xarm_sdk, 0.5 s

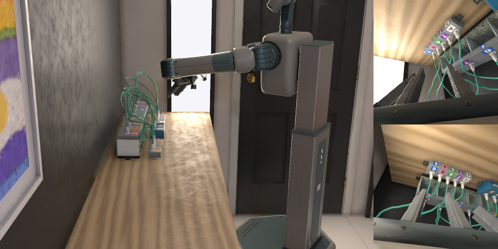R 794 -80 175, 46 54 -70, -76 65 0, 47. L 725 31 194, 69 -19 -70, 26 97 0, 56. Base. Camera -861 2241 827, 53 -79 -29, -83 -56 1
right.set_servo_cartesian([794.4, -79.6, 175.0, 179.9, 45.7, -130.6])
right.set_gripper_position(310)
left.set_servo_cartesian([725.1, 31.3, 194.3, -180.0, 45.6, 164.9])
left.set_gripper_position(371)
base.move(0.0, 0.0, 0.0)

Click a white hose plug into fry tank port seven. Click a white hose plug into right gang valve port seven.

right.set_servo_cartesian([731.6, -123.2, 196.3, 179.9, 45.7, -130.7])
right.set_gripper_position(676)
left.set_servo_cartesian([654.9, -17.4, 198.8, -179.9, 45.6, 164.9])
left.set_gripper_position(850)
base.move(-0.1, 0.0, 0.0)
